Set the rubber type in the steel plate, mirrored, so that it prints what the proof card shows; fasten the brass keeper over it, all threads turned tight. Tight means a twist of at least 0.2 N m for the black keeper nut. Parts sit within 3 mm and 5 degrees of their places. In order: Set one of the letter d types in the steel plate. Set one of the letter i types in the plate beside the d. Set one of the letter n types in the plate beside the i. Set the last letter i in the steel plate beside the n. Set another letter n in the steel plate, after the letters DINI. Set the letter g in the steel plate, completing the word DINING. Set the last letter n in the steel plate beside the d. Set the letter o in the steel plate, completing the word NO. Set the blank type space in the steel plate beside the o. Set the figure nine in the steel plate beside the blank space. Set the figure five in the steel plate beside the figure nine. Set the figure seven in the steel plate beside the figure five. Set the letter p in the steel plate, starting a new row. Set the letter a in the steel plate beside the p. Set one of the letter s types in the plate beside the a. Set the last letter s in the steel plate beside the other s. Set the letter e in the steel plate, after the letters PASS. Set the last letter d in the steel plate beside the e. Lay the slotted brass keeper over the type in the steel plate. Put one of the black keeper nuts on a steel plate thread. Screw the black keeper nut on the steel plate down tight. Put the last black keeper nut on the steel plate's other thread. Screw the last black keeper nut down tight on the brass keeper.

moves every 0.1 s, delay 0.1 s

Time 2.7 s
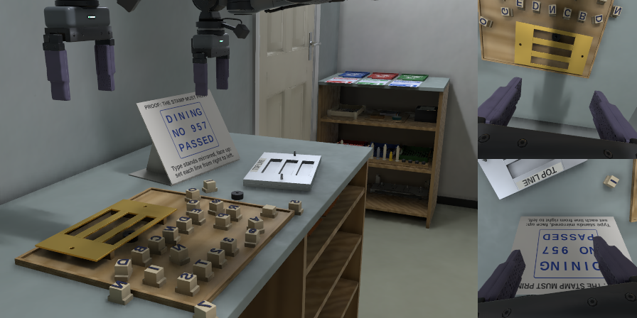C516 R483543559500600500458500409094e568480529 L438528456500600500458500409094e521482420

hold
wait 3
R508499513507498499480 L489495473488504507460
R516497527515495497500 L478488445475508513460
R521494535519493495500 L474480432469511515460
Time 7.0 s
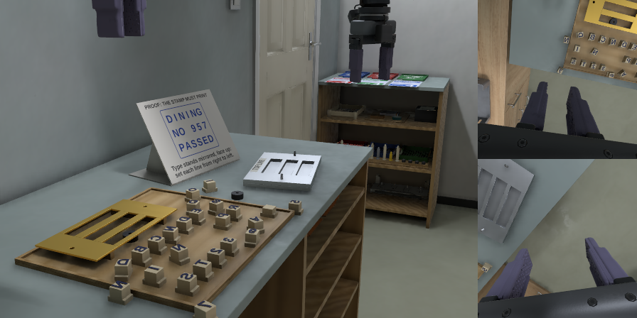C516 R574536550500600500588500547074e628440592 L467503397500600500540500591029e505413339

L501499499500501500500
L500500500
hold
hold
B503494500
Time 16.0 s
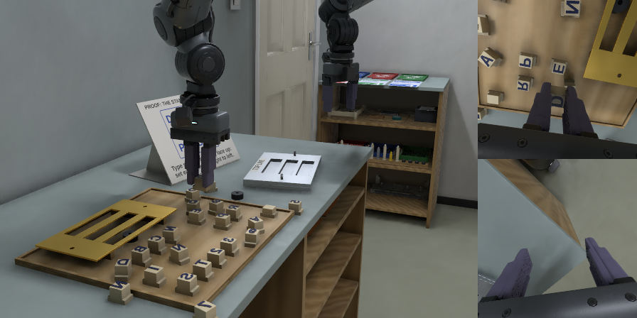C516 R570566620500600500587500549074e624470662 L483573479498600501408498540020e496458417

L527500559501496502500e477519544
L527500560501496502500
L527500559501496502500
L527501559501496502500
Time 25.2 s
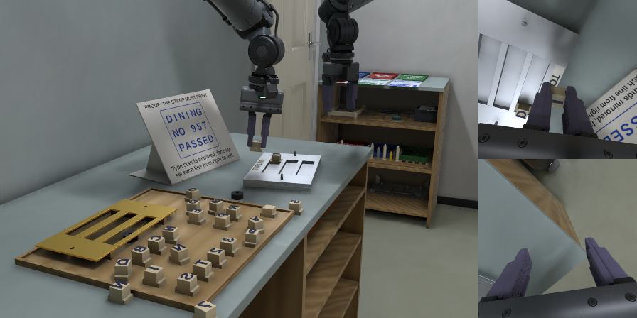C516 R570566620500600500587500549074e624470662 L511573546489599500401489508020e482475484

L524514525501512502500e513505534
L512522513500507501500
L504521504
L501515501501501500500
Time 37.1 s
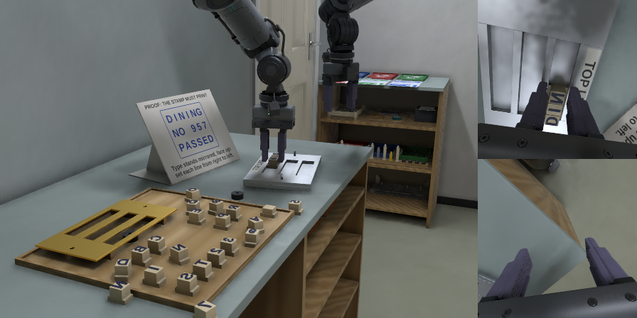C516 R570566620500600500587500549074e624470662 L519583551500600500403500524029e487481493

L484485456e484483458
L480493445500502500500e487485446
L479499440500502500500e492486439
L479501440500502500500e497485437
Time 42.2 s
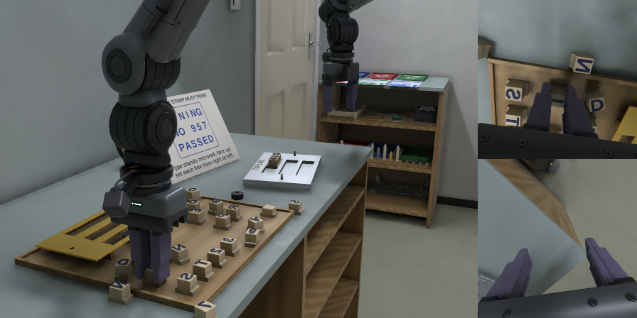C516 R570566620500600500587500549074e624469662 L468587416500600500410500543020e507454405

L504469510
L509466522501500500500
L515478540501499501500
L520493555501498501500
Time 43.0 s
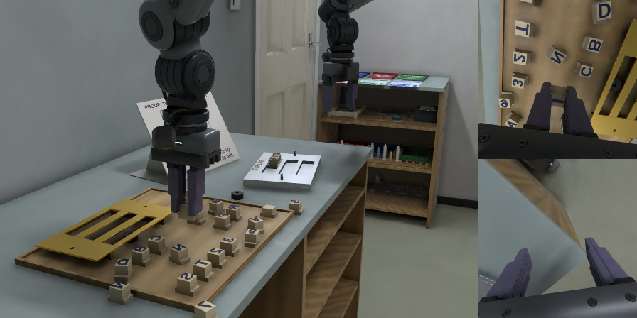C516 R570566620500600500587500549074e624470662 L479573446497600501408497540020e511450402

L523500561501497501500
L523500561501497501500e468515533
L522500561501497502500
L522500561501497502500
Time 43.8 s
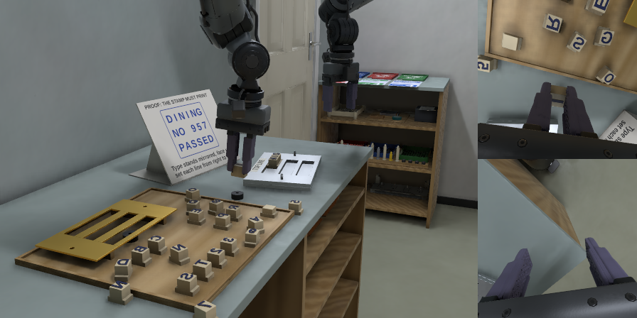C516 R570566619500600500587500549074e624470662 L500573499491600503405490531020e486466435

L523500561500497501500
L523500561500498501500
L523500560501498502500e502515571
L522502556501498502500e506507570
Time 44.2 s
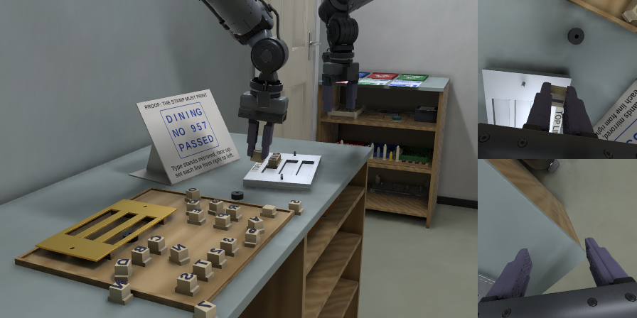C516 R570566620500600500587500549074e624470662 L510573526489599503404488527020e481475466

L516511543500498501500e508504555
L510521527e510508534
L505522512e508510514
L501517502
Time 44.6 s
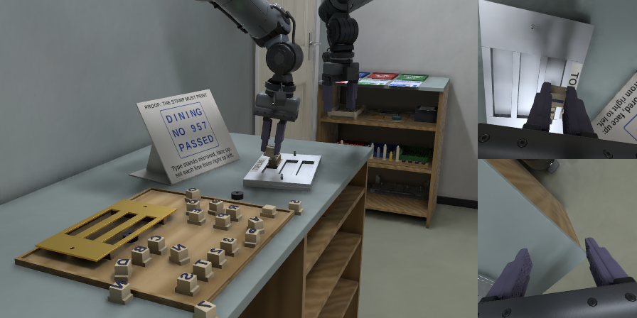C516 R570566620500600500587500549074e624470662 L517578545487599503404486524020e485479490

L499509500
hold
hold
hold
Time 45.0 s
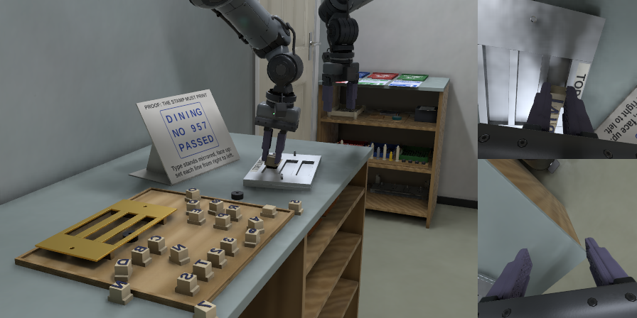C516 R570566620500600500587500549074e624470662 L517582546487599503404486524020e486481490

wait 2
L501502501
L501504501
L502504501
L503502500
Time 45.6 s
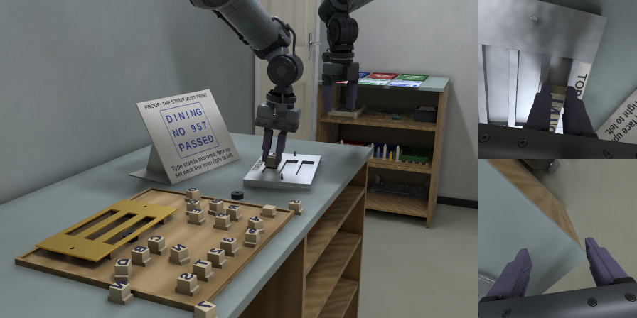C516 R570566620500600500587500549074e624470662 L518583546487599503404486524020e487481491

L502503499499500495500
L501504500498500489500
L500504500498500490500
L500503501499500494500
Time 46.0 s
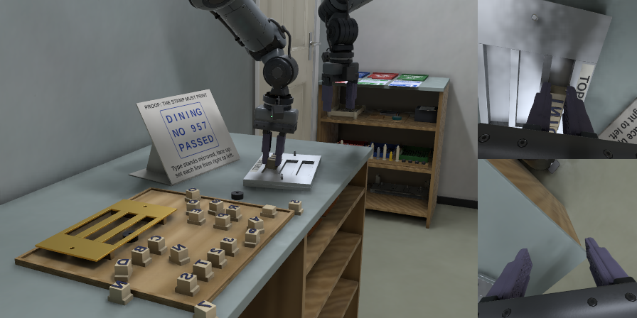C516 R570566620500600500587500549074e624470662 L518585546494600501403494524020e486482489

L500502501
L500502501
hold
hold
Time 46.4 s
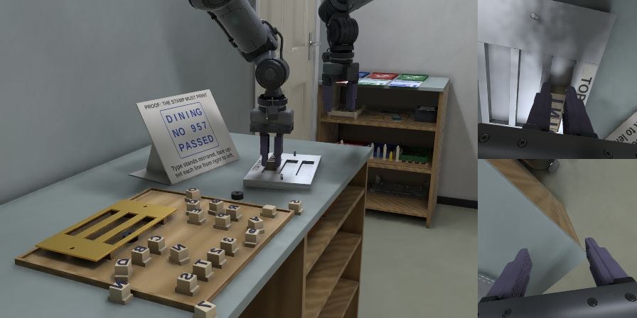C516 R570566620500600500587500549074e624470662 L518586547500600500403500524020e486482489

hold
L500500500500500500510
L500500500500500500509
hold
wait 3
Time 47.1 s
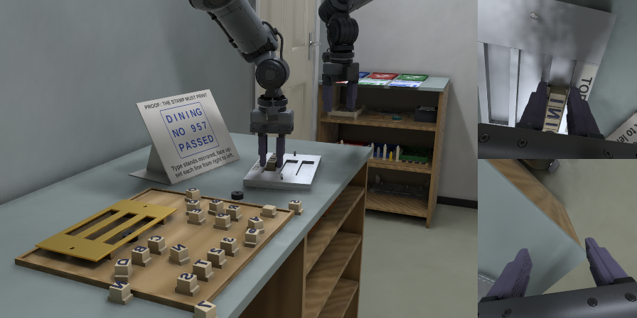C516 R570566620500600500587500549074e624470662 L518586547500600500403500524029e486482489

L500495500
L500487500
L496481491500501500500
L491479476500502500500
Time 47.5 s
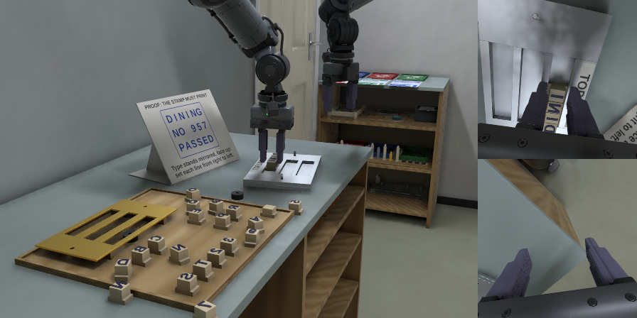C516 R570566620500600500587500549074e624470662 L518582547500600501403500524029e486481488

L485484461499504500500e486482464
L482493450499505500500e488482452
L480499445500506500500e494485444
L480501442500507500500e499485440
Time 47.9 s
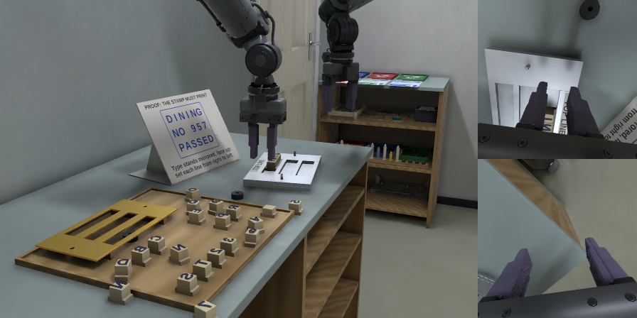C516 R570566620500600500587500549074e624470662 L511577528499600500405499530029e480474473

L479500443500507500500e503483441
L479500444500508500500e508482442
L479500443500509500500e513481443
L479500443500509500500e517480445
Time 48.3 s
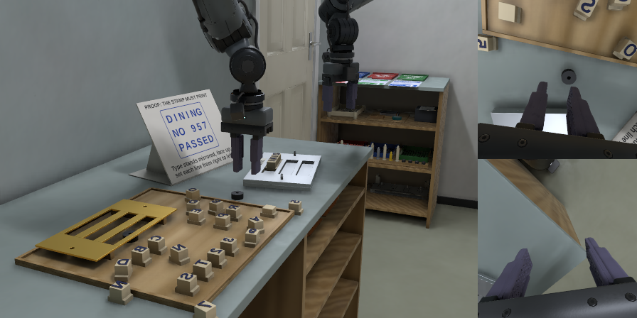C516 R570566620500600500587500549074e624470662 L501577503499600500409499542029e482467447

L479500444500508500500
L479500444500508500500
L479501443500509500500
L479500443500509500500
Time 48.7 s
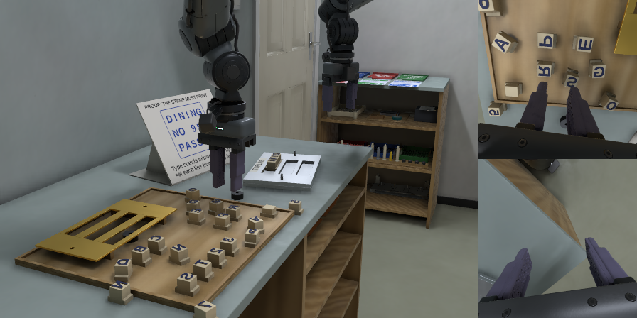C516 R570566620500600500587500549074e624470662 L492577478500600500415500553029e491458424

L479500444500508500500
L479500444500508500500
L479500444499507500500
L480500446499506500500
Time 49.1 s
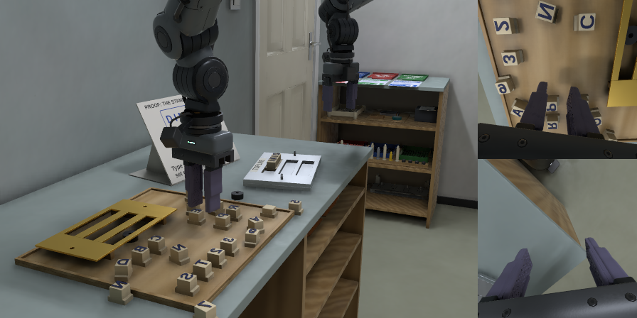C516 R570566620500600500587500549074e624470662 L483577453500600501422500563029e503453408

L482503453500505500500
L486507462500504500500
L490510475500503501500
L496512488
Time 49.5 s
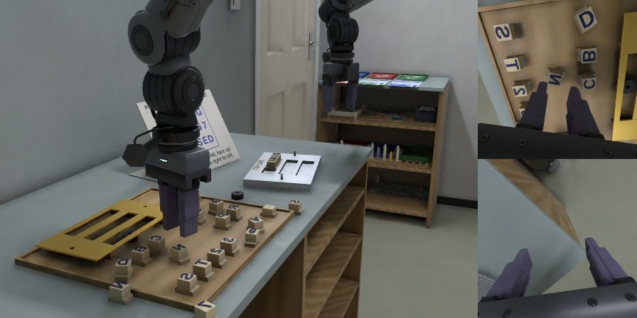C516 R570566619500600500587500549074e624470662 L475579434500600500427500568029e510450403

L499510497
L500505500
hold
L500500500
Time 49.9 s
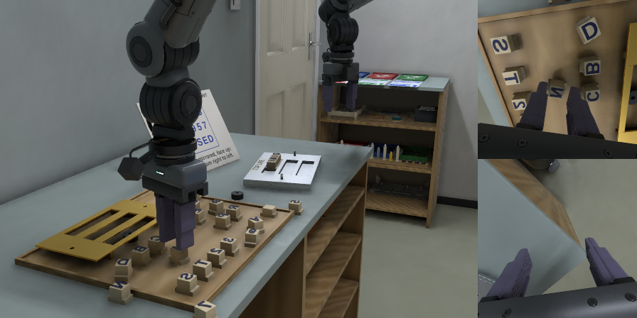C516 R570566620500600500587500549074e624470662 L475582433500600500427500569029e509452404

hold
L500503500
L500509499500501500500
L500512499
L499510500500501500500
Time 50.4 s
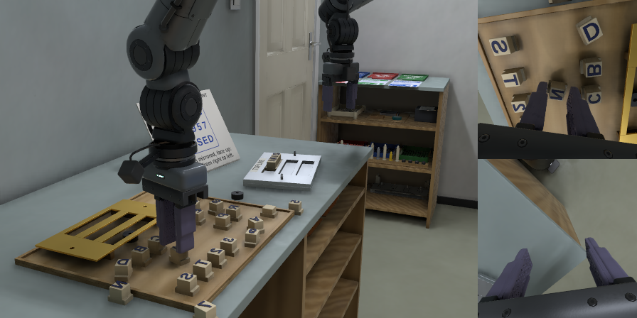C516 R570566620500600500587500549074e624470662 L475584432500600500428500569029e508452404

L500506500
hold
L500501500
L500500500500500500484
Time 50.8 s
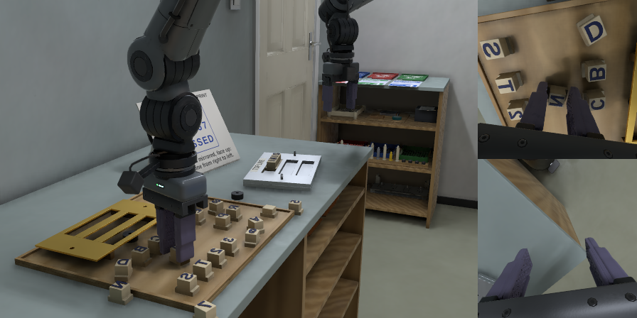C516 R570566620500600500587500549074e624470662 L475587432500600500428500570029e506454406

hold
hold
hold
hold
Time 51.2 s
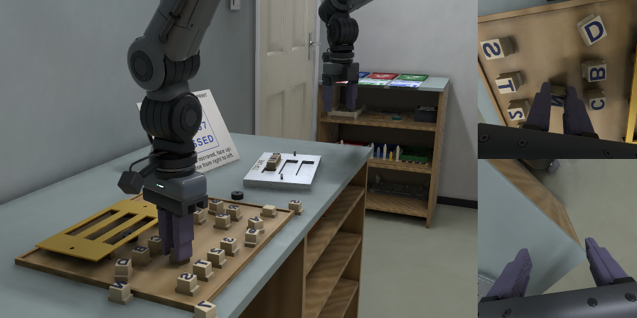C516 R570566620500600500587500549074e624470662 L475587432500600500428500570020e506454406

hold
hold
L500500500500500500490
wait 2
L500491500
L500481501
L502470508500499500500
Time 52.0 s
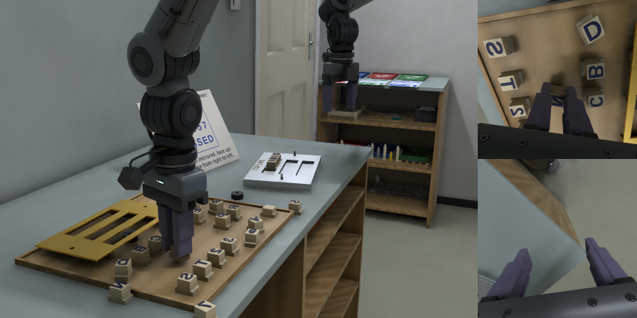C516 R570566620500600500587500549074e624470662 L475584432500600500428500570020e507453405

L507465518500498500500
L514477535501496500500
L519492551501494501500
L522500560501493501500e479508516
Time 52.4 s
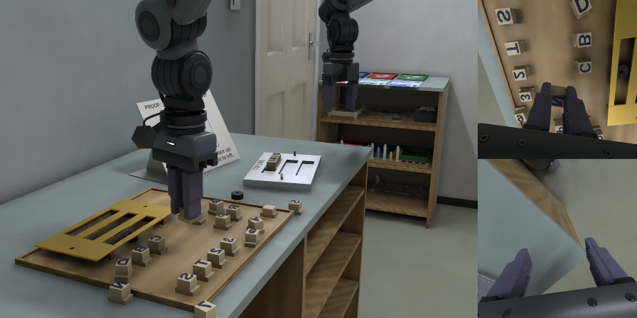C516 R570566619500600500587500549074e624470662 L479573443499600501425499566020e512449401

L522501559501493501500e475509520
L522500558502492501500e473511525
L523500558502491502500e472513529
L522500558502491502500e471516535
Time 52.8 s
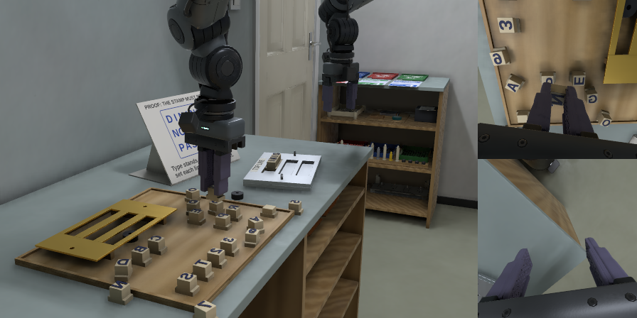C516 R570566619500600500587500549074e624470662 L489573469496600502418496557020e502453410

L522500558502491502500e471519542
L521500558501490502500
L521500558501490502500
L521500558501491502500
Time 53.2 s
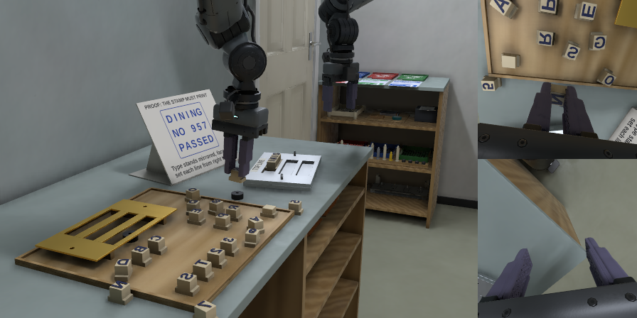C516 R570566619500600500587500549074e624470662 L498573495492600504411492545020e489461428

L522500557501491502500e482522565
L522500557501491502500e487520569
L521500557501492502500e494519569
L521500556500493502500e501519568
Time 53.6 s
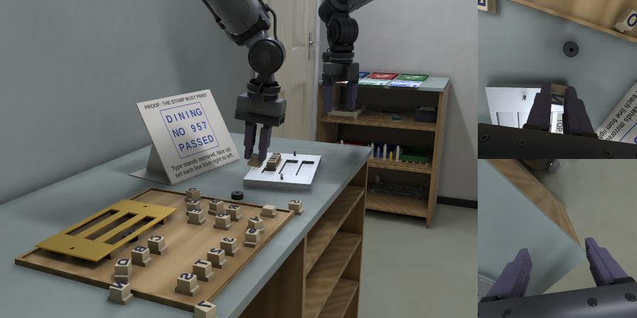C516 R570566620500600500587500549074e624470662 L508573520489599504406488532020e481471456

L520502552500494501500e507516562
L515512538501495501500e510515543
L509522522
L504522508500499500500
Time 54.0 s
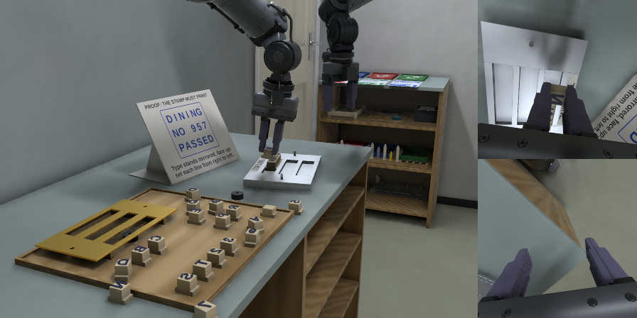C516 R570566620500600500587500549074e624469662 L516576540487599503404486525020e483479481

L500516502
L499508500
L500503499
hold
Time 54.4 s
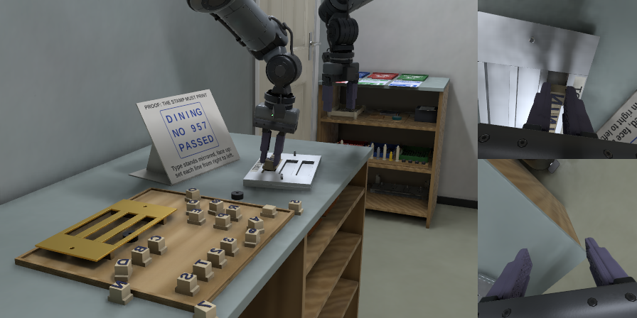C516 R570566620500600500587500549074e624470662 L516582541487599503404486524020e486483484

hold
L500500501
L501501502
L502501502
L503501500500500499500
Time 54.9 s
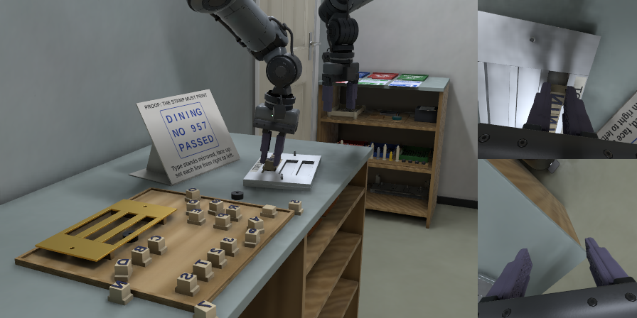C516 R570566620500600500587500549074e624469662 L516583541487599503404486524020e486483484

L501502500499500494500
L500504500497500489500
L500504500497500491500
L500503501499500495500
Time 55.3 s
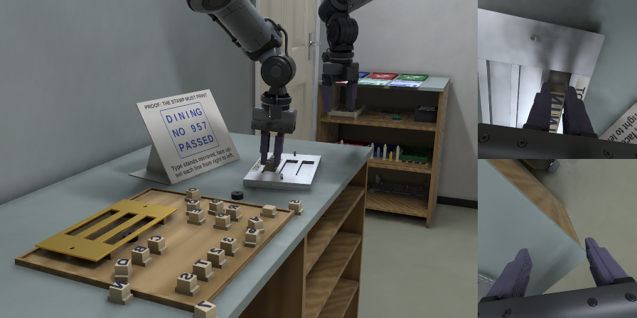C516 R570566620500600500587500549074e624469662 L516584542495600501403495524020e486483483

L500502501
L500502500500500499500
hold
hold
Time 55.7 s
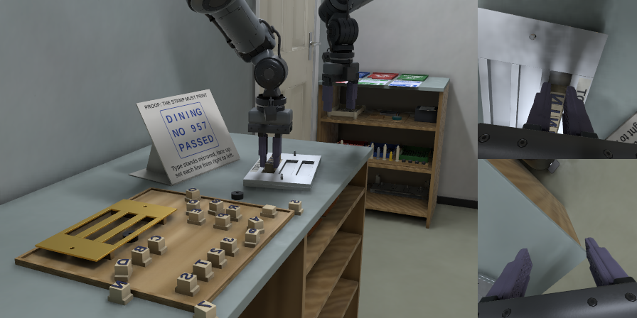C516 R570566620500600500587500549074e624470662 L516585542500600500403500524020e486483482

hold
L500500500500500500510
L500500500500500500509
hold
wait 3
